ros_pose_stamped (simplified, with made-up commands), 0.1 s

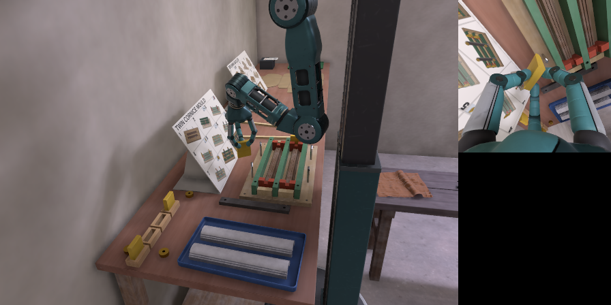R 267 -102 158, -9 1 -100, -46 89 5, 21, tips 0 -15 153, 18 10 153, -18 10 152. Base. Camera -6 945 701, 26 -84 -47, -96 -26 -8
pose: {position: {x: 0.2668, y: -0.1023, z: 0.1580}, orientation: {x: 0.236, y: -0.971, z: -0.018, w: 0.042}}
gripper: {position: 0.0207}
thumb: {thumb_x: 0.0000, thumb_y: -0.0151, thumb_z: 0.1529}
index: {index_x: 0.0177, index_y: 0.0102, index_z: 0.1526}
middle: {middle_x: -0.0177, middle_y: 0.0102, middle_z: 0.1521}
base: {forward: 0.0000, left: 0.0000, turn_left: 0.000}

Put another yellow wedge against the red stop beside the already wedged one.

pose: {position: {x: 0.2432, y: -0.1550, z: 0.1589}, orientation: {x: 0.184, y: -0.982, z: 0.002, w: 0.038}}
gripper: {position: 0.0061}
thumb: {thumb_x: 0.0000, thumb_y: 0.0005, thumb_z: 0.1448}
index: {index_x: 0.0108, index_y: 0.0060, index_z: 0.1496}
middle: {middle_x: -0.0093, middle_y: 0.0056, middle_z: 0.1481}
